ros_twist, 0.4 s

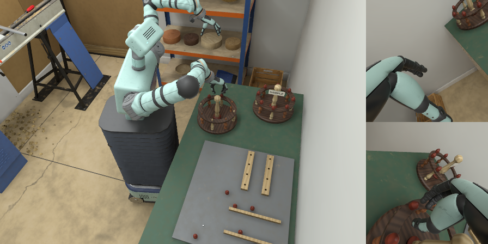R 455 15 1018, 0 0 -100, 99 13 0, 29, tips 13 19 105, 20 60 106, 5 59 105. L 400 370 1147, 0 0 -100, -100 0 0, 81, tips 13 10 103, 18 -89 104, 3 -90 105. Base. Camera 452 -1070 2014, -12 65 -75, 99 10 -8

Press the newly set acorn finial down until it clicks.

right_twist: {linear: {x: 0.001, y: 0.001, z: -0.015}, angular: {x: 0.00, y: 0.00, z: 0.00}}
right_gripper: {position: 0.028}
right_thumb: {thumb_x: 0.000, thumb_y: 0.000, thumb_z: 0.000}
right_index: {index_x: -0.001, index_y: -0.002, index_z: 0.000}
right_middle: {middle_x: 0.000, middle_y: 0.000, middle_z: 0.000}
left_twist: {linear: {x: 0.001, y: 0.000, z: 0.000}, angular: {x: 0.00, y: 0.00, z: 0.00}}
left_gripper: {position: 0.081}
left_thumb: {thumb_x: 0.000, thumb_y: 0.000, thumb_z: 0.000}
left_index: {index_x: 0.000, index_y: 0.000, index_z: 0.000}
left_middle: {middle_x: 0.000, middle_y: 0.000, middle_z: 0.000}
cmd_vel: {linear: {x: 0.000, y: 0.000}, angular: {z: 0.000}}
